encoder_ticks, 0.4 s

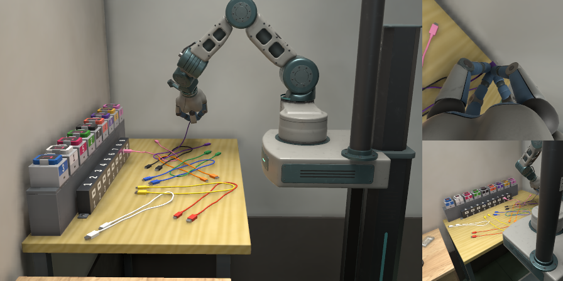R joints 92 -93 37 109 50 27 148, 409 -396 107, -4 -69 -73, -99 -6 10, 10, tips 0 -19 157, 8 0 156, 0 11 159, -8 0 157. Torso joints 589. Base. Camera 267 1257 479, 5 -96 -27, -100 -5 0
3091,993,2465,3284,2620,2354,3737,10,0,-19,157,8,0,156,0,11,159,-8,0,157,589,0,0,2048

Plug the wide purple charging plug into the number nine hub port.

3153,934,2387,3373,2526,2194,3660,0,0,-6,151,-9,0,146,0,-14,144,12,0,145,589,0,0,2048
